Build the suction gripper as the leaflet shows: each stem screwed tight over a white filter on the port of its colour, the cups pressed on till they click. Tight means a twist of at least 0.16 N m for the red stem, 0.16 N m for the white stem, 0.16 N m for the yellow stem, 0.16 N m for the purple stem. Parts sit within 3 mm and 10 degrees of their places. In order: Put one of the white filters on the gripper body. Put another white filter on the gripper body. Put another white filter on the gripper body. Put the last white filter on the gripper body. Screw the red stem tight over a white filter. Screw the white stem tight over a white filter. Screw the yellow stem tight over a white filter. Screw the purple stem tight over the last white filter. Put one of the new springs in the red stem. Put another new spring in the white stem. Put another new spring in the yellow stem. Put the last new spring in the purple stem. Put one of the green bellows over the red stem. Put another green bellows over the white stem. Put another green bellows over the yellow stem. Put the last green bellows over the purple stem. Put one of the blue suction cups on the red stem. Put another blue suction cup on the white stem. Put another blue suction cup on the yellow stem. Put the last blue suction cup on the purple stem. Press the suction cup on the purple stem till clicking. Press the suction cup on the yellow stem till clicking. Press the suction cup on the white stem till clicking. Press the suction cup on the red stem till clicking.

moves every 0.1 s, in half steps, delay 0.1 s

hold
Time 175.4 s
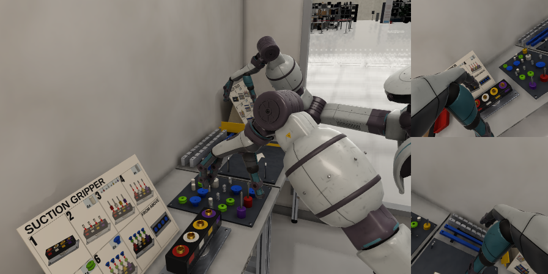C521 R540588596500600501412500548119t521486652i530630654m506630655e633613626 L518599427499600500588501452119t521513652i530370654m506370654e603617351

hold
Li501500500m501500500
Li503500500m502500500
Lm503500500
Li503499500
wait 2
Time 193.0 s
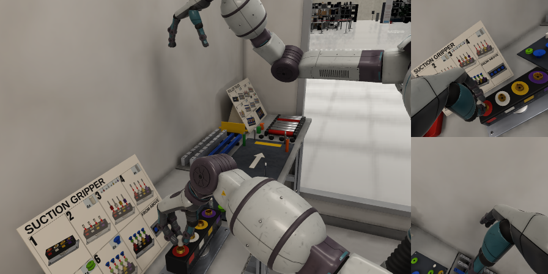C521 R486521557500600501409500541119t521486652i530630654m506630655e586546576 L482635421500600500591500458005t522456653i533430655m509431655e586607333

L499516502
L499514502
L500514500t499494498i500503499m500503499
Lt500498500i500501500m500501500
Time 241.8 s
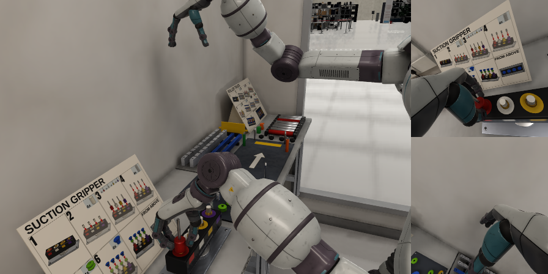C521 R486521557500600501409500541119t521486652i530630654m506630655e586546576 L482636421501600501599499513028t521466653i534417654m509418654e587628354

L499498502496450503500
L498496499496474503500t501500500m500499500
L499498497497498501500t501490497i499505499m500504498
L499498497497524501500t502479494i499510498m500509497
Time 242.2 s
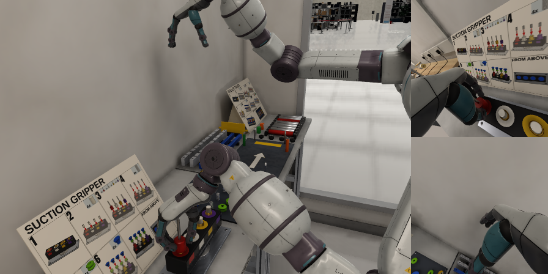C521 R486521558500600501409500541119t521486652i530630654m506630655e586546576 L482636421500600500594500534026t521465653i534417654m509419654e585631361

L499498497499554502500t503471490i498513496m499513495
L497498496502584501500
L497498496502602501500t502472490i498512497m499512495
L497498496504606502500
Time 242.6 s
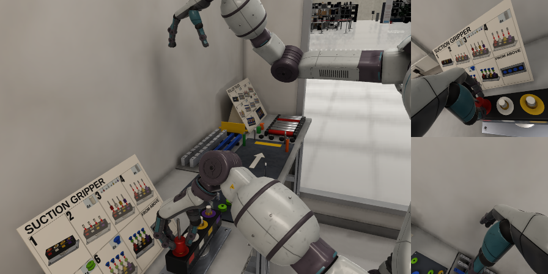C521 R486521558500600501409500540119t521486652i530630654m506630655e586546576 L482636421501600498599499490021t522462653i533420654m508421653e587626351

L497498496506604501500e497438438
L496498498505598498500t501473491
L497498501504596500500
L498498499504596500500e452452494
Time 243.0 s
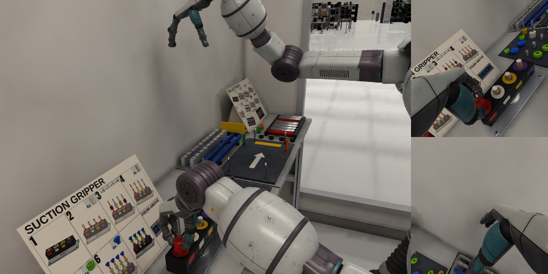C521 R486521557500600501409500541119t521486652i530630654m506630655e586546576 L481637421500600498566499425021t522462653i533420654m508421653e586613338

L498498499503596499500t501474491i499511497
L497498501503590499500t500488496i500506498m500506498
L499498502504578497500t500501500i500501500m500501500
L501498503501538498500i499500500m500499500
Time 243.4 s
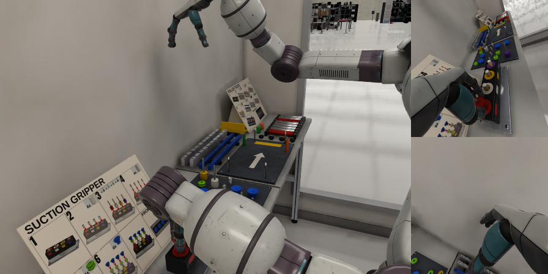C521 R486521558500600501409500541119t521486652i530630654m506630655e586546576 L481637421499600501499501400023t522463653i534419654m508421654e572605342

L502498501499488497500t500501500i499499500
L503498499498444499500i500498500m500498500e541510471
L502498501500414500500t501500500i500498500m500498500e564550487
L502498501500400500500i500498500e572570502
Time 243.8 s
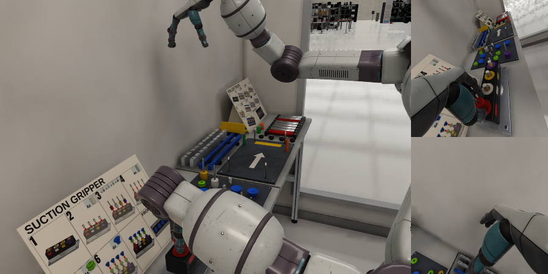C521 R486520557500600501409500540119t521486652i530630654m506630655e586546576 L481636421500600500529500404027t522465653i533417654m508418654e578609340

L500502500500398500500e564562505
L498500499498400504500i500501500
L499500502498398504500e536550527
L499498502498396504500m500501500
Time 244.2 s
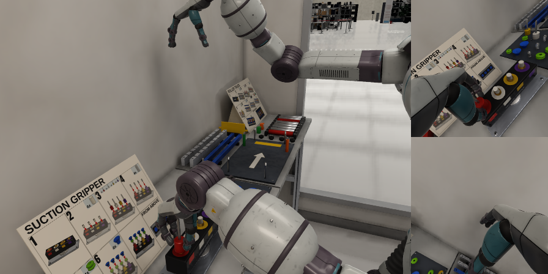C521 R486521558500600501409500541119t521486652i530630654m506630655e586546576 L481637421501600500581499441028t522465653i533417654m508418654e587617341

L499498502497392501500
L499498502497392501500t499500500m501500501e486560591
L498498504496410503500i501500500m501503501
L498498504495434502500m501504500
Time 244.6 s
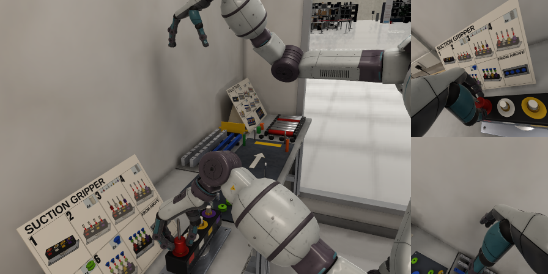C521 R486521557500600501409500541119t521486652i530630654m506630655e586546576 L481636421500600502599499512028t522466653i533417654m508418654e589630355

L500498500496460500500m501505500
Lt500496499i500501500m500502499
L501500498497510501500t501485496i499506498m500506497
L500500500497536501500t502474492i498511497m499511495
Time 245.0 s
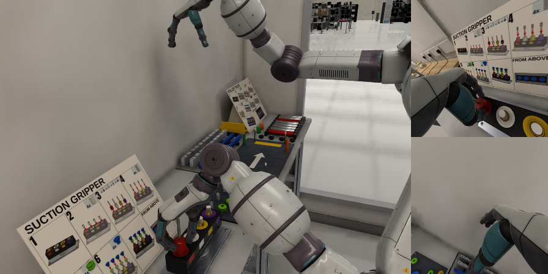C521 R486521558500600501409500541119t521486652i530630654m506630655e586546576 L481636421500600500595500532025t522465653i534419654m509421654e586634364

L498500499500568500500t503471490i498512496m499513494
L499500497502596501500
L499498497504606500500t503473491
L499498497504606500500
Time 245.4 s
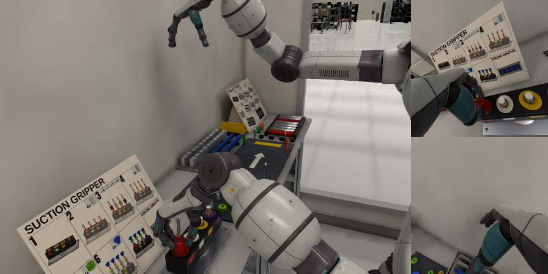C521 R486521558500600501409500540119t521486652i530630654m506630655e586546576 L482636421500600498598500481022t522463652i533420654m508422654e589628352

L499498497504602500500i499512497m500513495
L498498499504600500500e473446464
L498498499504598500500
L500498500505598498500e445452500
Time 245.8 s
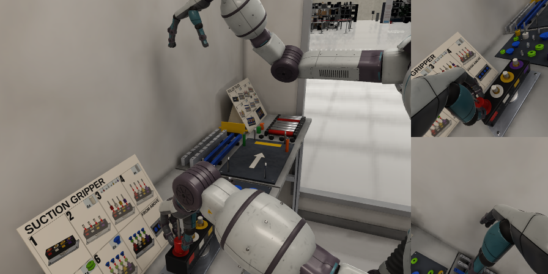C521 R486521558500600501409500541119t521486652i530630654m506630655e586546576 L481637421499600499553500415022t522463652i534420654m509421654e583613339

L500498500504596497500t501481495i498508498m499510497
L500498500503584499500t501495499i499502500m500503499
L500498500501562498500t501500500i500499500m500500499
L500498500501514498500t500501500m500499500
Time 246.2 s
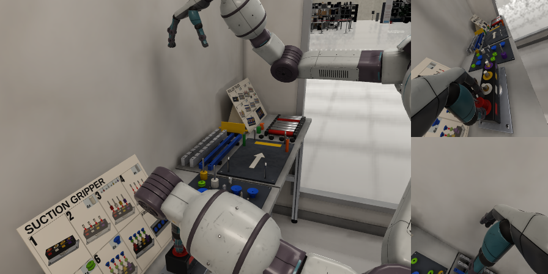C521 R486521558500600501409500541119t521486652i530630654m506630655e586546576 L481637421499600501496501400024t522464653i534419654m509420655e572607344

L502500501499464497500
L504500500498426499500t500500499i500499500m500499500e555532478
L503498499499406502500t501501500i500498500m500498500e572568502
L500500500499398502500m500499499e573572511
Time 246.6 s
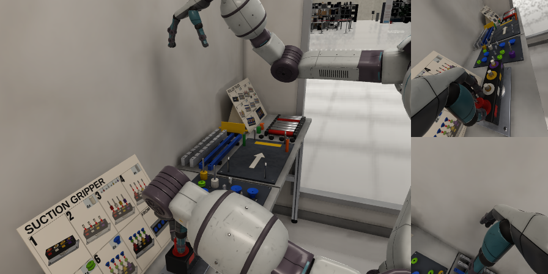C521 R486521557500600501409500540119t521486652i530630654m506630655e586546576 L481637421500600500529500404027t521466653i534418654m509418655e577609341

L500500500499396502500
L499498502499396502500i500501500e543550521
L500500500499396502500
L499500502496392503500e511562568
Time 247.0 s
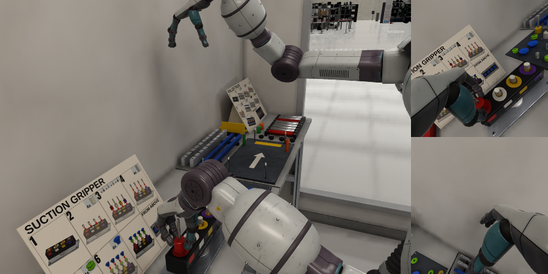C521 R486521558500600501409500541119t521486652i530630654m506630655e586546576 L481637421501600501586500450028t522467653i534418654m509418654e589622345

L499496502495388502500m500499500
L498496504496398503500t499497500i499499500m500502500
L498496504496420503500t499496500m500504500
L499498502495448502500t499499500
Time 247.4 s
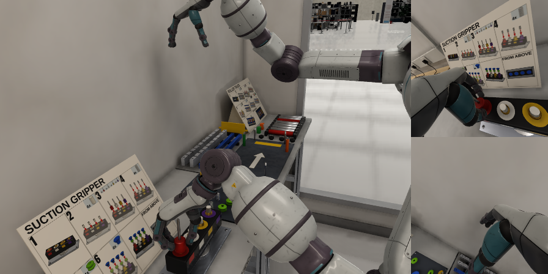C521 R486521558500600501409500541119t521486652i530630654m506630655e586546576 L481636421500600501596500527027t521466653i533417654m509419654e588635364

Lt501500500m500499500
L500500500497494501500t502489497i500504499m500503498
Lt503478494i499510498m500508497
Lt503475492i499511497m500510496
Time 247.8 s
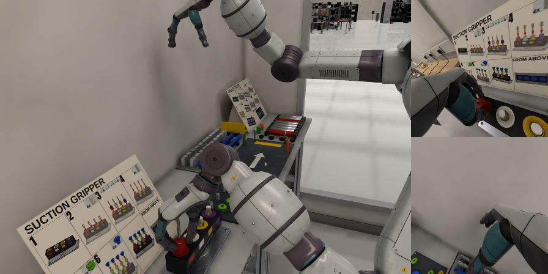C521 R486521557500600501409500540119t521486652i530630654m506630655e586546576 L482636421500600500593500536024t521464653i533419654m509420653e587636368

L496498498500510500500t503473491i499512497m499511496
L496500498500526500500
L496500498500554500500t503473491m499511496
L497500496502586501500
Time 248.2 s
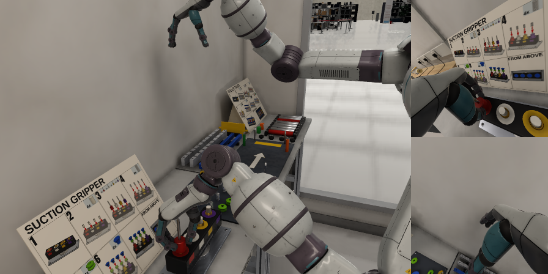C521 R486521558500600501409500540119t521486652i530630654m506630655e586546576 L482636421500600499599500517022t521463653i534420654m508422653e588634362

L497500496503606499500
L499500497504610500500
L498500499504608500500
L498500499504604500500e476444455
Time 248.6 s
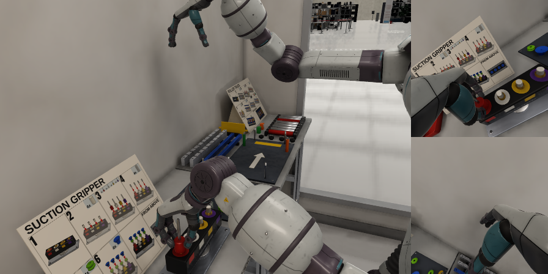C521 R486521557500600501409500540119t521486652i530630654m506630655e586546576 L482636421500600498588499452022t521462653i534419654m508421653e589624347

L498500499504602500500
L500500500505604498500
L499500502504602497500t502480494i498509497m500508497
L499500502504588497500t501493498i499503499m500503499
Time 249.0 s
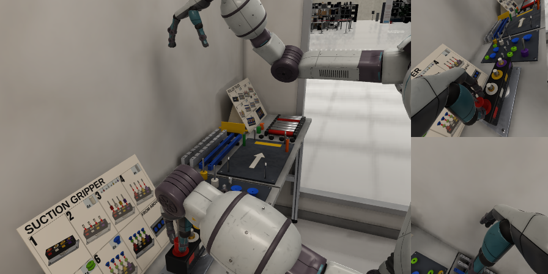C521 R486521557500600501409500541119t521486652i530630654m506630655e586546576 L481637421499600500522500402022t521462653i534420654m508421653e578611343

L500498500501566498500t501500500i500499500m500499500
L502498501501518498500t500501500
L502498501498468499500i500499500m500499500
L503500499498430499500t500500499i500499500m500499500
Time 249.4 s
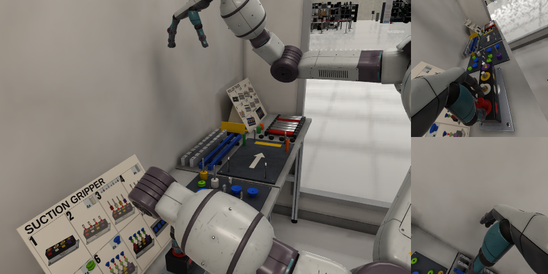C521 R486521558500600501409500541119t521486652i530630654m506630655e586546576 L481637421500600501500501400026t521465653i534418654m508420654e572609346

L502498501500408500500i500498500m500498500e568546484
L502500501499398502500i500499500e571562501
L500502500499394502500i500501500
L497498501499394502500e547550518
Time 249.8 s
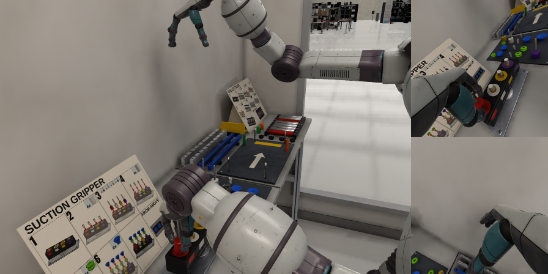C521 R486521557500600501409500541119t521486652i530630654m506630655e586546576 L482637421501600500568499427027t521465652i534417654m508418654e586619343

L499498502498396504500t500500501m500501500
L499498502498394504500e514560563
L499498502496390503500
L498498504496398503500i500499501m501501501
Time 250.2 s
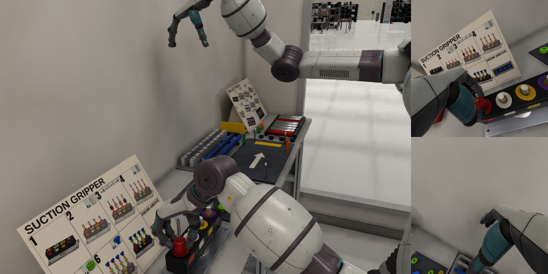C521 R486521557500600501409500541119t521486652i530630654m506630655e586547576 L482637421501600501600499494027t521465653i534417654m508419654e590631355

L498494504496420503500t501496500m501503501
L499496502496448503500t501500500
L498498499497472501500m501505500
L499500497497496501500t501491498i499506499m500504498
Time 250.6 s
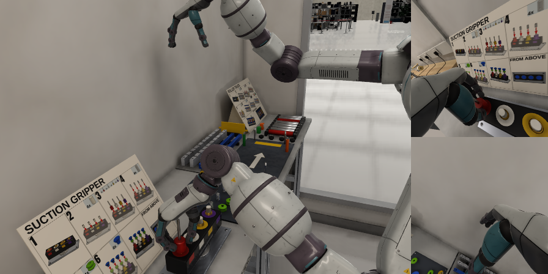C521 R486521558500600501409500541119t521486652i530630654m506630655e586546576 L481636421500600501594500535027t521466653i534417655m509420655e587636367

L499500497497522501500t502479494i498512497m500509496
L501500498500550500500t503475493i498512496m499509495
L499498497500582500500m499510496
L499498497502604501500t502475492i499511497m499511496
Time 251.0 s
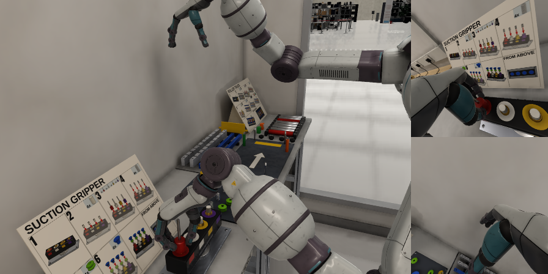C521 R486521558500600501409500541119t521486652i530630654m506630655e586546576 L482637421500600499599500511022t522463653i533420654m509421654e588634362

L499498497504610502500t502473491i499512497m500512495
L499498497504606500500
L498498499504602500500i498513496e478442454
L498498499505600498500t501474491
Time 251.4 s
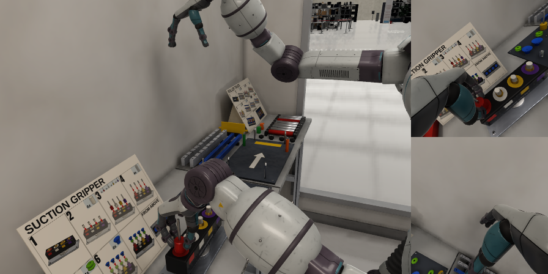C521 R486521557500600501409500541119t521486652i530630654m506630655e586546576 L481637421500600498578499438021t522462653i534420654m509421654e588621344

L500498500505600498500
L500498500505602498500t501478493i498511497m499511496
L500498500503592499500t501491498i499504499m500505499
L500498500501574498500t501500500i500499500m501500500
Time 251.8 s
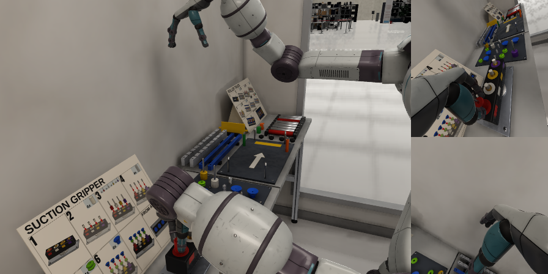C521 R486521557500600501409500541119t521486652i530630654m506630655e586546576 L481637421499600500517500401021t521462653i534420654m508421654e578611342

L500498500501528498500t501501500m501500500
L502498501501478498500i500499500m500499500
L503500499498434499500t500500499
L503498499498410499500t500501500i500498500m500498500e565542481
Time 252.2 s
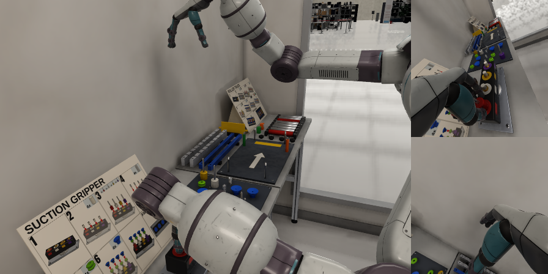C521 R486521558500600501409500540119t521486652i530630654m506630655e586546576 L481637421500600500516500401027t522466653i534419655m509419655e576610343

L503498499499400502500i500497500m500498499e571558497
L500500500499398502500m500498499
L497498501499398502500i500499500e547548512
L499500502498398504500i500501500m500500499
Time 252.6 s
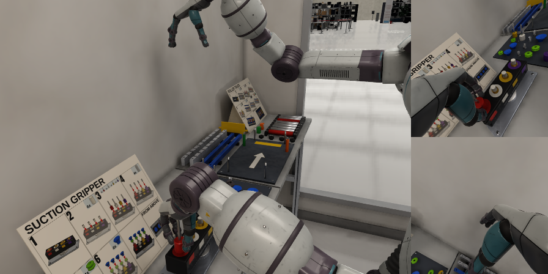C521 R486521558500600501409500541119t521486652i530630654m506630655e586546576 L481637421501600500577499437030t522466653i534416655m509416654e588620344

L499500502498396504500t500501500i500501500m500501500e519560556
L499496502496392503500
L499496502496394503500t500498500i500502500
L498498504496412503500t500495500i500505500m500504500
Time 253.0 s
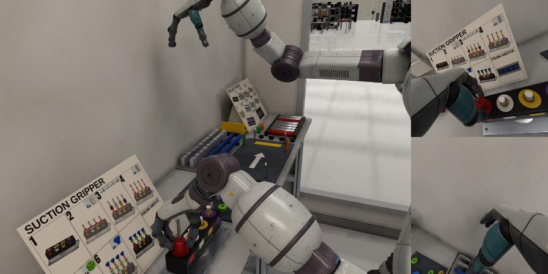C521 R486520557500600501409500541119t521486652i530630654m506630655e586546576 L482637421501600501600499507029t522467653i534417655m509417654e589632358

L498498504496438503500m500504500
L498498499496466500500t500501500i500501500m500504500
L499498497497490501500t500498500i499501500m500500499
L499498497497516501500t501487496i499506498m500505498
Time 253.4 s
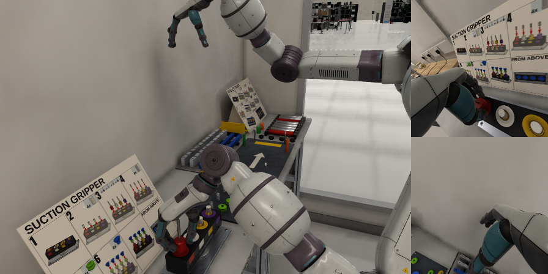C521 R486521558500600501409500541119t521486652i530630654m506630655e586546576 L481637421500600500594500535026t521466654i534420655m509420654e587635366

L501500498499540502500t502475492i498512496m499509496
L499500497500572500500t503470489i498515495m499512495
L499498497502598501500t503471490m499511496
L499498497504610500500
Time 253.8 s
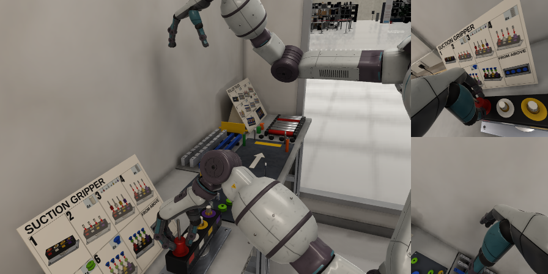C521 R486521558500600501409500541119t521486652i530630654m506630655e586546576 L482637421500600498600500498021t521463653i534421654m508421653e589632358

L499498497504610500500
L499498497504604500500e482440446
L499498497504600500500
L498498499504600500500
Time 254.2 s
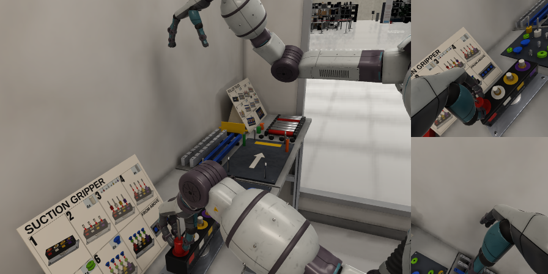C521 R486521557500600501409500541119t521486652i530630654m506630655e586546576 L481637421499600498570499428021t521462653i534421654m508421654e588619342

L498498499504602497500
L498498499504594497500t502486496i499508498m500506498
L498498499503582499500t501500500i500500501m500501500
L500496500t500501500i500499500m500499500
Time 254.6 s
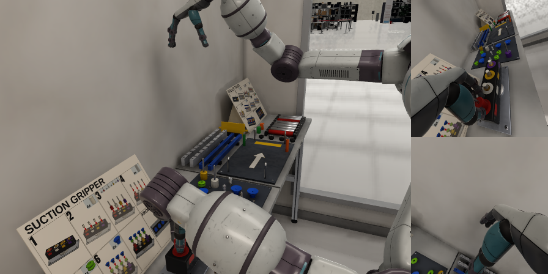C521 R486521557500600501409500541119t521486652i530630654m506630655e586546576 L481637421499600501501501400023t521463653i534420655m508421654e573609345

L502498501499492497500
L503500499499446497500t499500499i500499499m500499499
L503498499500418500500m500499500e559532475
L503498499500404500500t500501500i500497500m500497500e569554491
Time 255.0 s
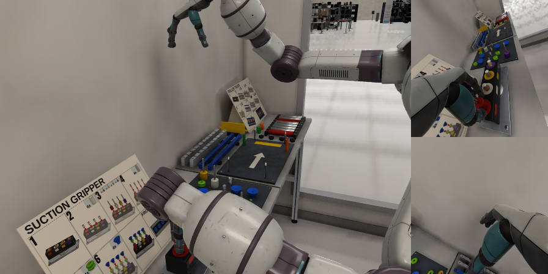C521 R486521557500600501409500540119t521486652i530630654m506630655e586546576 L481637421500600500528500404026t521465652i534418654m508418654e579611342

L500500500499398502500e564556502
L499500502499398502500
L499498502499398502500i499500500e538550527
L499500502497398501500t501501500m500501500
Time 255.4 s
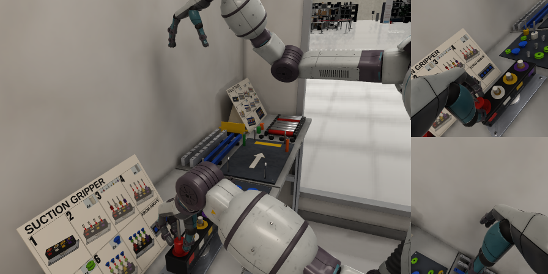C521 R486521558500600501409500541119t521486652i530630654m506630655e586546576 L481637421501600500580500440030t520466653i534416654m508417654e587619343

L501500503496394503500m501500500e506562574
L499498502496390503500t501500500
L500498504496404503500t500496500i500504500m501502500
L498496504496428503500m500504500
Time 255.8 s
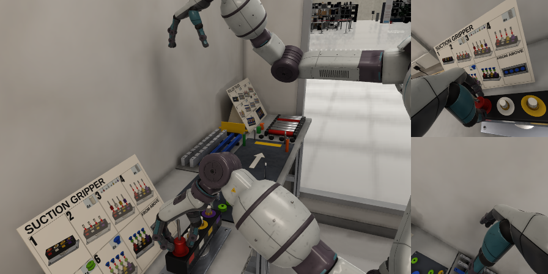C521 R486521557500600501409500541119t521486652i530630654m506630655e586547576 L481637421501600502599499511030t521467653i533416654m509417654e590632357

L499498502495458502500t500501500i500505500m500504501
L500500500496482500500t501502500i500499500m500504501
L500500500t502496500i500502500m500500499
Lt502484497i499507498m500505497
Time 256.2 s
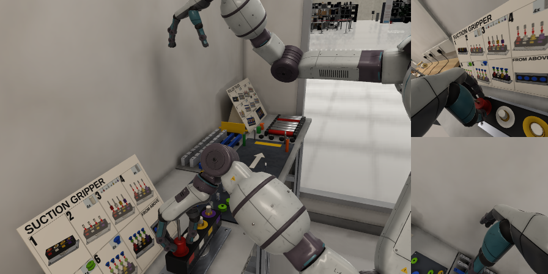C521 R486521558500600501409500541119t521486652i530630654m506630655e586546576 L481637421500600500593500537027t521467653i534419655m509420655e587636367

Lt502479494i499510497m499507496
L498500499500514500500t501486497i499507498m499505499
L498500499500534500500t502484495i499509497m500505498
L498500499502566501500t503481495i499510497m500506498
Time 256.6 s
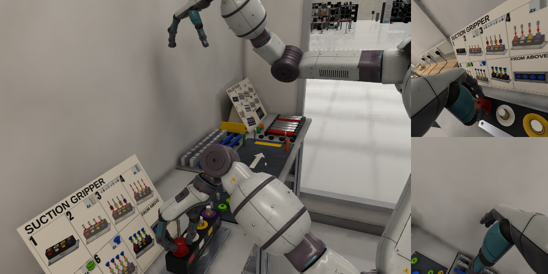C521 R486521558500600501409500541119t521486652i530630654m506630655e586546576 L481637421500600499595500530023t521464653i534420655m508422653e587635366

L499500497502594501500t503478493i498511496m500507497
L499500497503608499500t503475492i498512496m500508497
L499500497504610500500t503473491i498514496m500510496
L498500499504606500500
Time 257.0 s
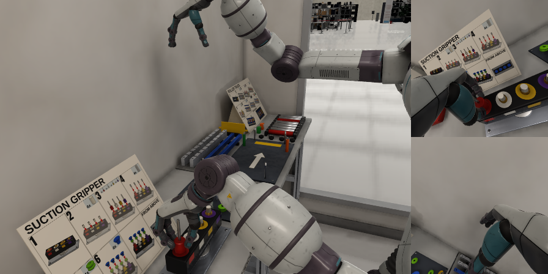C521 R486521557500600501409500541119t521486652i530630654m506630655e586546576 L481637421500600498589499455022t521463653i534420654m509422653e589623346

L500500500504602500500e472444462
L500500500505600498500i497515495
L500500500505602498500e443450499
L500498500504598497500t503483495i498510497m499507498
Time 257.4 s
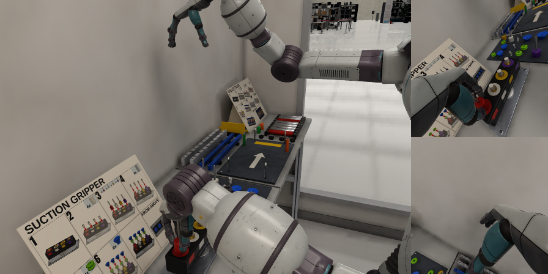C521 R486521557500600501409500541119t521486652i530630654m506630655e586546576 L481637421499600500536500407022t520463653i534420654m509422653e580612341

L502498501501584498500t501496499i500502499m500502499
L502498501501558498500t500501500i501500500m501500500
L503498499501508498500i501499500m501499500
L503500499498460499500t501500500m500499500
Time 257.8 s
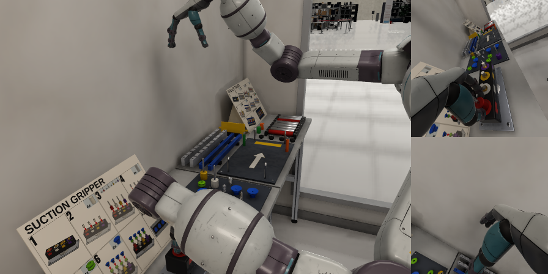C521 R486521558500600501409500541119t521486652i530630654m506630655e586546576 L481637421499600501494501400025t520465653i534419654m509421653e572608345

L503500499498424499500t501500500i500499500m500499500e559536480
L503498499500404500500t501501500i500498500m500499500e571558492
L503500499499398502500m500499499
L500500500499398502500e557546501
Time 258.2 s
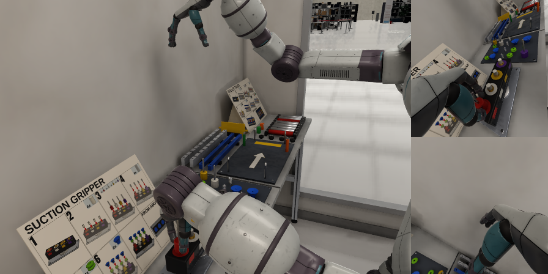C521 R486521557500600501409500541119t521486652i530630654m506630655e586547576 L482637421501600500556499417029t520466653i535417654m509417654e584616342

L497498501498398504500
L500498500498396504500e527558545
L500498500498394504500
L498498504496390503500t500501500m500500501
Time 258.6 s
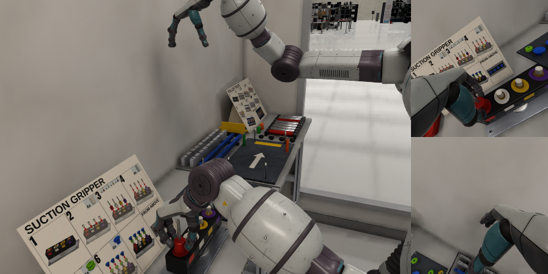C521 R486521557500600501409500541119t521486652i530630654m506630655e586547576 L482637421501600501597499476029t520466653i535416654m509418653e590628350

L496494503496400503500t501497500i499500500m500497501
L498496504496422503500t501496500m500497501
L500498500496450503500m500498501
L498496499496474503500t501495499i499503500m500503500
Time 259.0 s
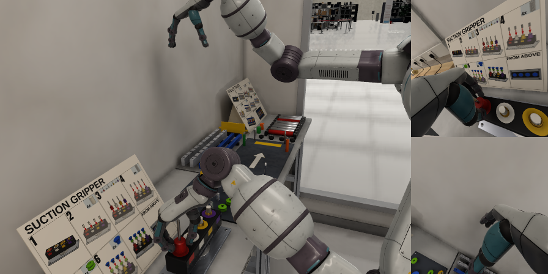C521 R486521558500600501409500541119t521486652i530630654m506630655e586547576 L482637422500600501595499532029t521465653i534416654m509415654e587635365

L497498496497498501500t502486496i499508498m499508498
L496498498499522502500t503476492i499512497m499512496
L497498496499554502500t503473491i499512496m499511496
L497498496500586500500t503473491i498512497m500511496
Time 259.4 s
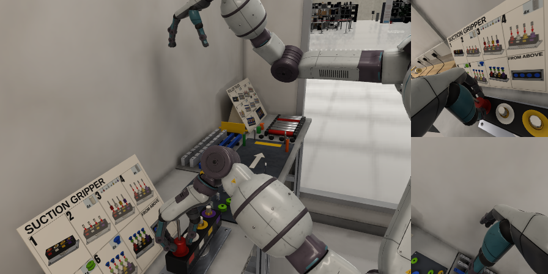C521 R486521558500600501409500540119t521486652i530630654m506630655e586546576 L482637422500600500597500524022t521463652i534420654m508420653e587635364

L497498496502604501500i498512497
L497498496504608500500
L497498496506606501500
L496498498506602501500i498513496e479444456
